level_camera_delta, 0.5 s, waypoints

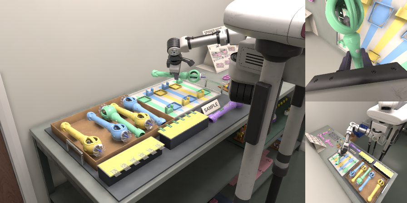R 129 529 1334, 14 84 52, -19 54 -82, 30. Base. Camera 663, 0 46 89, 100 0 0

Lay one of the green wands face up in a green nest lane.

R587522592553561471488 B500500500
